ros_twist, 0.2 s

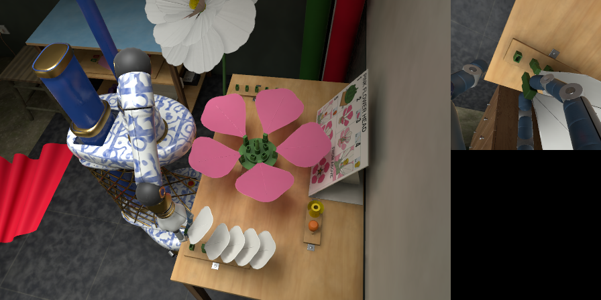R 316 -366 915, 16 -2 -99, 99 -4 16, 44, tips 0 -60 146, 13 7 148, -14 7 147. Base. Camera 635 -702 1933, -21 53 -82, 97 21 -11

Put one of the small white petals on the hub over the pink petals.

twist: {linear: {x: 0.051, y: 0.092, z: 0.173}, angular: {x: -0.02, y: -0.01, z: -0.24}}
gripper: {position: 0.030}
thumb: {thumb_x: 0.000, thumb_y: 0.000, thumb_z: 0.000}
index: {index_x: 0.000, index_y: 0.000, index_z: 0.000}
middle: {middle_x: 0.000, middle_y: 0.000, middle_z: 0.000}
cmd_vel: {linear: {x: 0.000, y: 0.000}, angular: {z: 0.00}}
